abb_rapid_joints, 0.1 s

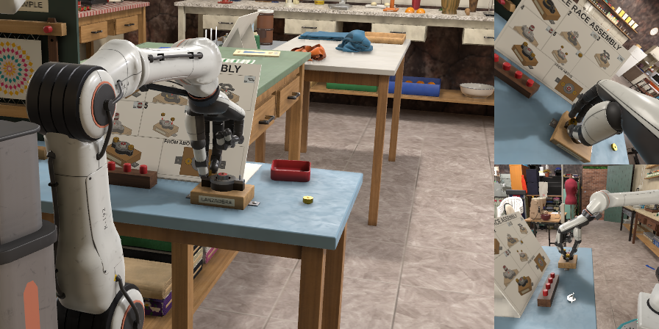R joints -12 -14 110 -9 52 -22, 551 140 877, 6 1 -100, 95 31 6, 14, tips 21 48 177, 34 84 179, 9 84 179, -14 57 94, -30 55 85. Torso joints 187. Base. Camera -699 -724 1334, 82 50 -29, 53 -85 3
MoveAbsJ [-11.9,-14.2,109.7,-8.6,51.6,-22.0], vmax, fine, tool0;
g_MoveTo 14.5;
Set_thumb [21.3,48.3,177.2];
Set_index [34.0,83.8,178.6];
Set_middle [8.9,84.4,178.5];
Set_ring [-14.2,57.2,93.8];
Set_little [-30.5,55.4,85.1];
Set_torso [187.3];
Set_base [0.0,0.0,0.0];

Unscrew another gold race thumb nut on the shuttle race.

MoveAbsJ [-8.0,-12.4,108.2,2.4,55.1,-42.0], vmax, fine, tool0;
g_MoveTo 9.9;
Set_thumb [21.3,53.3,175.2];
Set_index [32.9,81.8,177.6];
Set_middle [8.9,80.4,176.5];
Set_ring [-14.2,57.2,92.8];
Set_little [-29.5,55.4,84.1];
Set_base [-0.2,0.0,0.0];
